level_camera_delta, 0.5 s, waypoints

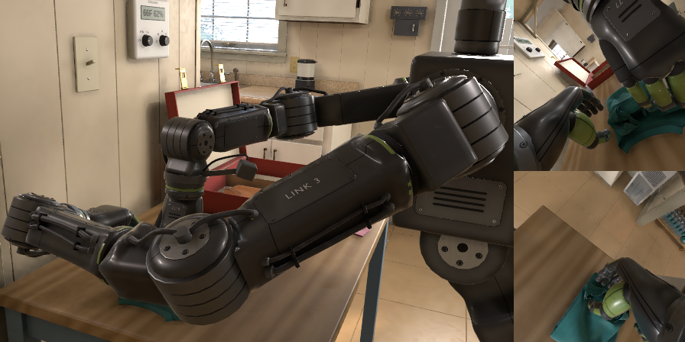R -81 383 733, 20 86 47, -33 51 -79, 40, tips 15 20 124, 21 74 125, 4 74 125, -13 75 122, -27 76 109. L -209 386 780, 17 89 42, -34 45 -83, 39, tips 15 -20 124, 21 -74 125, 4 -74 125, -12 -75 121, -28 -77 109. Base. Camera 461, 1 27 96, 100 -4 0

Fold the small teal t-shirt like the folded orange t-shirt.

R500470505491505505501t500500500i500499500m500499500r500500500l500500500 L500480500493500502501t500500500i500500500m500500500r500500500l500500500 B500500500
